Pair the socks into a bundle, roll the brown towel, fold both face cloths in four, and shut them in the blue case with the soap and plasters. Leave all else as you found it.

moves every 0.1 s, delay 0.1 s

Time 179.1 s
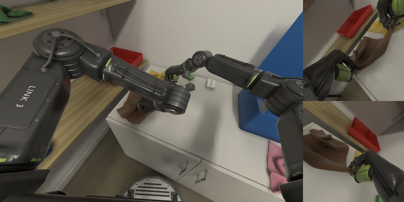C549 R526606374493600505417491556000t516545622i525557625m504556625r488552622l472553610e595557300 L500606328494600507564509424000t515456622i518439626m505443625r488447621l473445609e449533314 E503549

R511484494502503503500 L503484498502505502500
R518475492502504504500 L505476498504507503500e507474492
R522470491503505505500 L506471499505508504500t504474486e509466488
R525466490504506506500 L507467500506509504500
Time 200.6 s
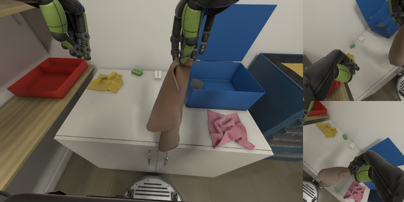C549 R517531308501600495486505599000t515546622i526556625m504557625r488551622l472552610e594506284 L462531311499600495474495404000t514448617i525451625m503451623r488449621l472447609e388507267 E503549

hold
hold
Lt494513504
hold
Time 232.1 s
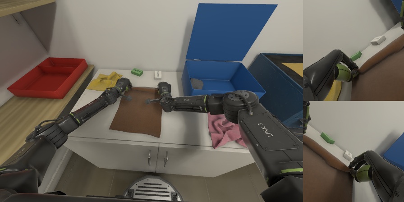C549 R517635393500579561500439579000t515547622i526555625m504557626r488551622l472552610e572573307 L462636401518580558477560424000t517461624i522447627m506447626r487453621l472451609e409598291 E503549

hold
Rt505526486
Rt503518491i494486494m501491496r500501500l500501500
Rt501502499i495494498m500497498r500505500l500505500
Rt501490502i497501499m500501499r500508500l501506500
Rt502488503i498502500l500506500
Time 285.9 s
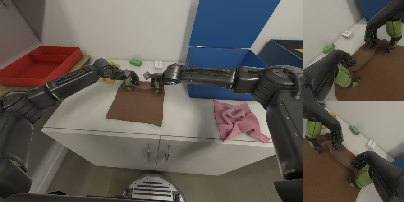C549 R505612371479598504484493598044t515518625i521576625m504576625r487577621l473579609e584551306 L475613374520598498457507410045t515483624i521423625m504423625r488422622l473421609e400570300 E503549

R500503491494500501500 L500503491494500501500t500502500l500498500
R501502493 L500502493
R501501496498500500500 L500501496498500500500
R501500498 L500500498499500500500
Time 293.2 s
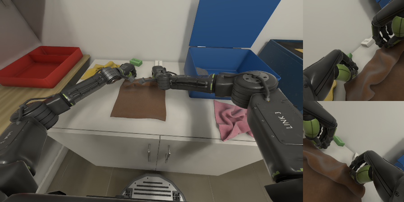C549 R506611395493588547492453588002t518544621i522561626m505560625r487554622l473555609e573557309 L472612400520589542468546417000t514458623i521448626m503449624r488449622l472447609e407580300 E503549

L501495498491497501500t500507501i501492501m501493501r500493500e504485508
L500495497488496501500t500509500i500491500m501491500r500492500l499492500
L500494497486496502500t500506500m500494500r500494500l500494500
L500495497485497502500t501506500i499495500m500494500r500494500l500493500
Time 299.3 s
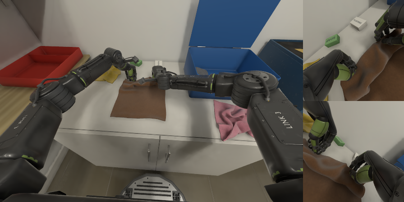C549 R506611395493588547492453588002t518544621i522561626m505560625r487554622l473555609e572557309 L471617395513598487474490404000t514449620i520444625m504446623r488448621l472445609e422568311 E503549

Lt505479488
Ll500501500
L500499499500500500500t501507505i499503501m500501503r499504500l500505500
Lm500501503l500505500
Lt501503503i499505500m500503501l500504500
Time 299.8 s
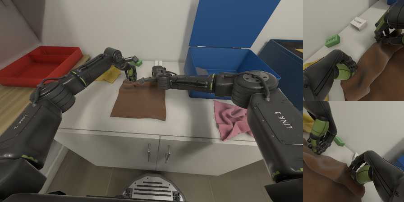C549 R506611395493588547492453588002t518544621i522561626m505560625r487554622l473555609e572557309 L471617395513598487474491404000t514453623i521445626m504447625r487451622l472448609e422568311 E503549

Lt501499500i500507499m500505500
Li500508498m500505500
Lt502488496i499508497m501503498
Lt503474490i498514494m501505496
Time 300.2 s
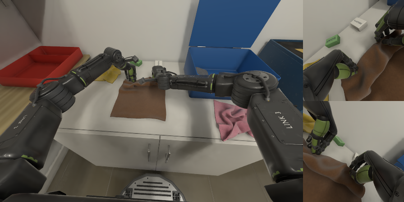C549 R506611395493588547492453588002t518544621i522561626m505560625r487554622l473555609e572557309 L471616395513598487474491404000t514456625i522448626m503451626r487453621l472451609e422568311 E503549

L500502498t505463481i497520490m501508494
Lt506465481i497521490
Li497521490
Lm502509496
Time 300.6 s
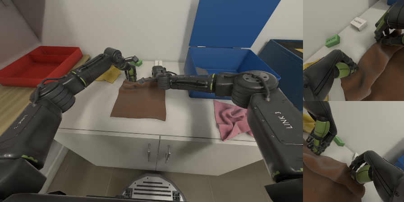C549 R506611395493588547492453588002t518544621i522561626m505560625r487554622l473555609e573557309 L471617395513598487474491404000t513448623i523449626m503450624r487453621l472451609e422568311 E503549

L500502498t506470483
hold
hold
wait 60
L500498498501500501500t505474486i498518492m500508496r500499500
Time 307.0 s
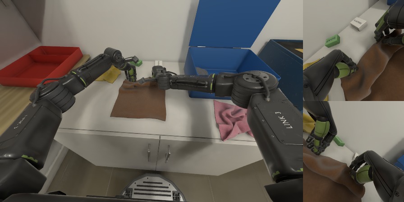C549 R506611395493588547492453588002t518544621i522561626m505560625r487554622l473555609e573557309 L471617395513598487474491404000t514448623i522449626m504450625r487453621l472451609e422568311 E503549

L499494498502499502500t503489494i498510496m500503498r500496501l500497500
L499490499503499503500t502510501i500495500m500495500r500492500l499491500
L498488499503499504500t502513502i501498500m501497501l500494500
L499490498503498504500t502516502i500491501m500492501r500489500l500489500
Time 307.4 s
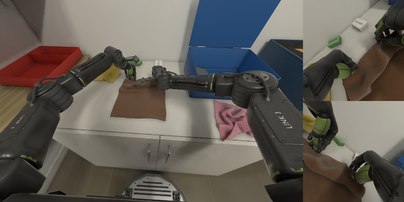C549 R506611395493588547492453588002t518544621i522561626m505560625r487554622l473555609e573557309 L471614395510599490475493403000t514450622i521445626m504448624r487447621l472445609e421567311 E503549

L500494498503498503500i499497499m500493501r500495500l501495500
L501497498502499502500t500514501i499491499m500489500r500491500l500492500
L500498498502499502500t500505500i500498499m500496500r500497500l500497500
L500498498502499503500t500509500i500492500m500491500r500491500l501492500
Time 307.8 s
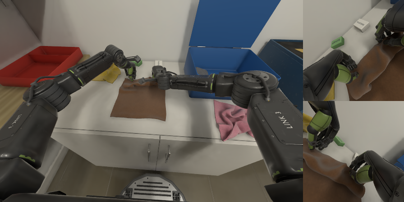C549 R506611395493588547492453588002t518544621i522561626m505560625r487554622l473555609e573557309 L471613395506600494478495403014t515468624i521438625m504438625r487438621l472437609e420566311 E503549

L500498498502500503500t500505500i500496500m500496500r500495500l501495500
L501498498502500502500t500508500i500492500m500492500r500493500l500492500
L500498498502499501500i500496500m500496500
L500499498501499501500t500505500i500495500m500496500r500496500l500495500
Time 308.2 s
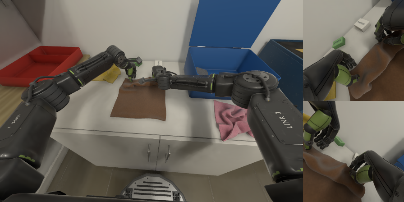C549 R506611395493588547492453588002t518544621i522561626m505560625r487554622l473555609e573557309 L470612395502600497478497402029t515475624i521431625m504431625r487430621l472429610e419566311 E503549

L500500498m500498500
L501503498
L501506497
L500507497
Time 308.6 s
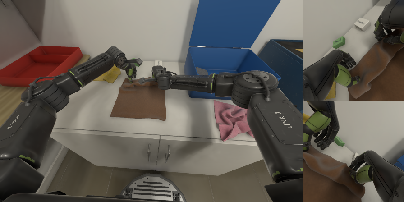C549 R506611395493588547492453588002t518544621i522561626m505560625r487554622l473555609e573557309 L470614394502600497479498402036t515478624i521427625m504428625r487427621l473425609e419566310 E503549

L500505498
L500503499
L501500499
hold
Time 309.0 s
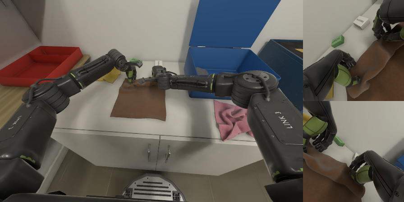C549 R506611395493588547492453588002t518544621i522561626m505560625r487554622l473555609e573557309 L470616394502600497479498402036t515479624i521427625m504428625r487427621l473425609e418568310 E503549

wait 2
L500500499
L500501499
L500502499
L501503499
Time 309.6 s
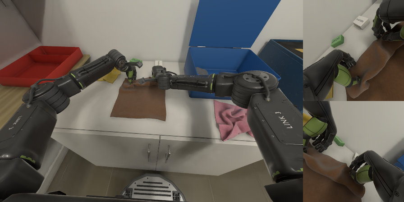C549 R506611395493588547492453588002t518544621i522561626m505560625r487554622l473555609e573557309 L470616394502600497479498402036t515479624i521427625m504428625r487427621l473425609e418568310 E503549

hold
L500502498t501500500
hold
L500502499
Li500501500m500499500
Lr500504500l500504500
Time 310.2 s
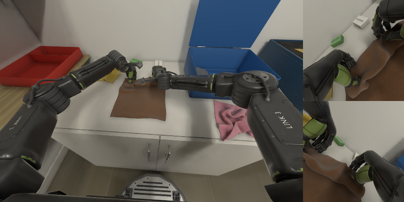C549 R506611395493588547492453588002t518544621i522561626m505560625r487554622l473555609e573557309 L470617394502600497479498402036t515479624i521428625m504428625r487427621l473425609e418568310 E503549

L500503498t501493499i500503499m500501500r500506500l500506500
Lt501487498i500506499m500503500
Lt501484496i500508498m500504499
Lt501484496i500509499m500505499r500502500l500502500
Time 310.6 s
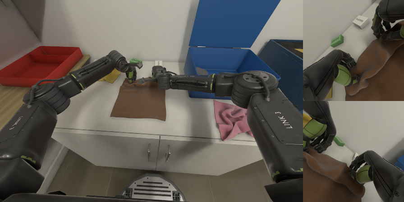C549 R506611395493588547492453588002t518544621i522561626m505560625r487554622l473555609e572557309 L470617394502600498479498402025t515471623i521432625m504430625r487433621l473431610e418568310 E503549

Lt501488496i500508498m500505499r500502500l500503500
L500502499t501495499i500504500r500503500
Lt500500501m500502500r500503500l500503500
L500502498t500503502i500500501m500501501r500503500
L500503498t500504502i500499501r500503500l500503500
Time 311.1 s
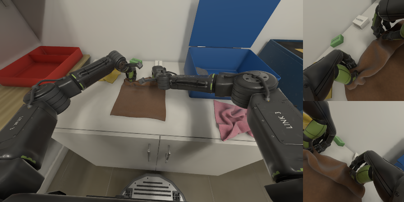C549 R506611395493588547492453588002t518544621i522561626m505560625r487554622l473555609e572557309 L470617394502600498479498402010t516461621i521438624m504435624r487436621l472434610e419568310 E503549

Lt500505502
Lt499505502i500498501r501500500l500500499
Lt499506502m500499501r500499500l500499500
L500504498t499508502i500498501m500501501r500496500l500496500
Lt499505502i500500501m500503501r500499500l500499500
L500504498t500497500i500502500m500501500r500503500l500503500
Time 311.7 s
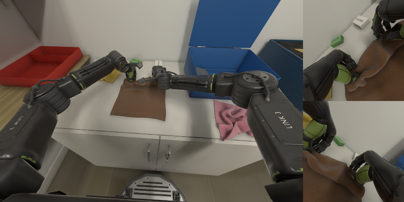C549 R506610395493588547492453588002t518544621i522561626m505560625r487554622l473555609e572557309 L470617394502600498479498402015t515466623i521437625m504435625r487437621l472435609e419568310 E503549

Lt501489497i500505498m500502499r500505500l500505500
L500504498t501488497i500506498m500502499r500505500l500505500
hold
Lt502487495i500508498m500504499
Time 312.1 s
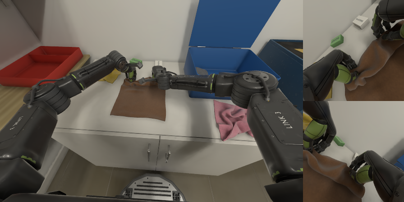C549 R506611395493588547492453588002t518544621i522561626m505560625r487554622l473555609e572557309 L470617394502600498479498402009t515462623i521440624m504437625r487441622l472439609e419568310 E503549

Lt502484493i500510497m500505498
Lt502479491i499512496m501506498
Lt503477489i499514495m501507498r500501500
Lt503474487i499516494m501507497
Lt503473486m500508497r500502500l500501500
Li499517493
Ll500502500
hold
Lt503473486
Lm501508497r500502500
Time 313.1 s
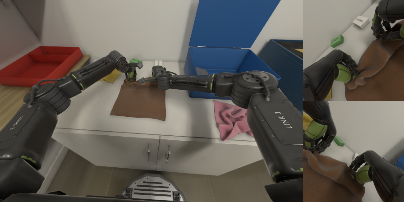C549 R506611395493588547492453588002t518544621i522561626m505560625r487554622l473555609e572557309 L470617394502600498479498402004t516459622i521441625m504439624r487443622l472443609e419568310 E503549

Li499518493
hold
hold
L500503498t503472486m500509497
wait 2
L500500499501501499500i497518493r500502499l500501500
R501497499 L499497500504502498500t503471485
R500496499 L499493500507502496500i498519492
R500494499 L499489500509502495500m500509496
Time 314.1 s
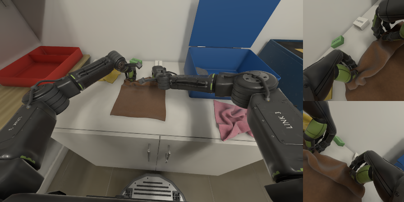C549 R506610395493588547492453588002t518544621i522561626m505560625r487554622l473555609e573557309 L470617394503600501478501403004t516459623i520440625m504440625r487445622l472443609e417569309 E503549

R500493497 L498487499510502495500
R501491496 L498487498511501496500
R502489496500499500500 L499489496512501496500i499520492
R502489495500498500500 L499490495513501496500
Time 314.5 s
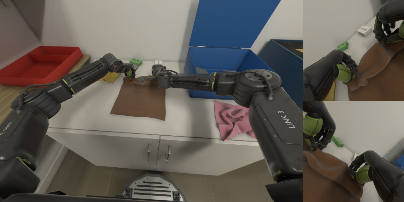C549 R506608394493588547492453588002t518544621i522561626m505560625r487554622l473555609e573555309 L470612395510598515476517404003t516458622i521440625m504440625r487445622l472444609e410571305 E503549

R501491493501498500500 L499492494513500497500l500501500
R501494491501498500500 L499495493513500498500
R501496489502498500500 L499497492514500499500
R501496486504498500500 L500497490514500499500r500501500
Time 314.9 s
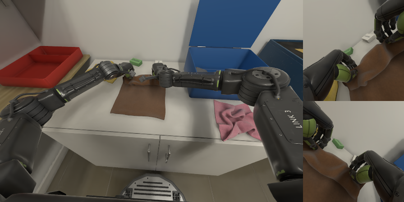C549 R506604392491588547490452587002t518544621i522561626m505560625r487554622l473555609e577553308 L469609394514593533476536410003t516457622i520439626m504440625r487445622l472444609e403575300 E503549

R500498484505498500500e509502497 L500498488513500499500i500522491e495510493
R500499483506499500500e507503498 L499499488511500499500m501510496e492514487
R499502483506499500500e505507498 L499501488509500499500
R500507483506499500500e505510498 L499504488508500500500
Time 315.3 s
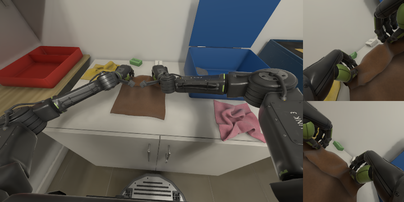C549 R506603386490584553487446583001t518544621i522561626m505560625r487554622l473555609e580554307 L469608390516585550477553418002t517457622i523439626m504439625r487445622l472445609e399581294 E503549

R500508485505500500500e504511498 L500504489506500500500
R499510485504500500500e501511499 L501506489503500500500m500511495r500501500
R499509488i498479491e500510499 L500504491
R500510491 L500505493
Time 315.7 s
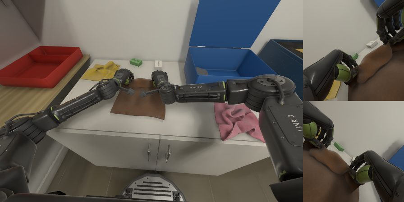C549 R506607380490580559487440579001t518544621i522561626m505560626r487554622l473555609e582558307 L469610386516580557477559423002t518456622i524439626m504439626r487446622l472445609e397587289 E503549

R501507494 L500503496
R501506496 L501502497
hold
hold
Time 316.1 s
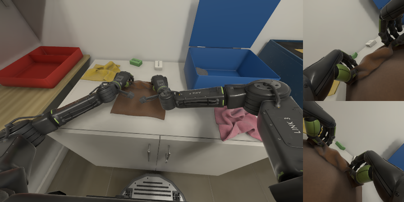C549 R506611377490580560487439578001t519544621i524561626m505560626r487554622l473555609e582562306 L469612384516580557477560423002t518456622i524439626m503440626r487446622l472445609e397588288 E503549

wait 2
L500499499
R501499498 L500499498501500500500
R500499497501500500500 L500499496
R500500495 L500500495502500500500
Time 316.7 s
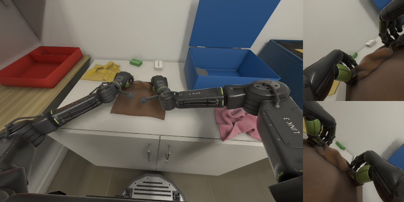C549 R506611377490580560487439578001t519544621i524561626m505560626r487554622l473555609e582562306 L468613383516580558477560423002t518456622i524439626m503440626r487446622l472445609e397589288 E503549

R500501494501500500500 L500501493
R501501494 L500501493
R501501494 L500501494
R501502495499500500500 L501501495499500500500
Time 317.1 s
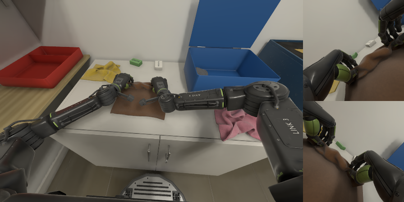C549 R505612375491579561487438578001t519544621i524561626m505560626r487554622l473555609e583563306 L468613381516579559477561424002t518456622i524439626m503440626r487446622l472445609e396590286 E503549

R501502496 L501501496
R500501498499500500500 L501500497499500500500
hold
hold
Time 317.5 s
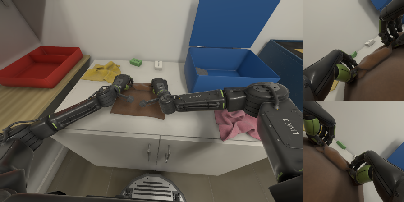C549 R506613374491580560487439578001t519544621i524561626m505560626r487554622l473555609e583563306 L468614380516580558477560423002t518456622i524439626m503440626r487446622l472445609e395590285 E503549

hold
Rt500521490i496481493m500490496 Lt501478490i496519493m501509496
R501499498499500500500t500519491i496482493 L500499499499500500500t500481491i496518493m501508496
R501499498498500500500t499513495i498485495m500492497r500501500l500501500 L500498499497500500500t500487495i497515495m501507497r501500500l500499500
R501498499496500500500t499499500i500494497m500497498r500505500l500506500 L500498498496500501500t499501500i499506498m501502499r501495500l500495500
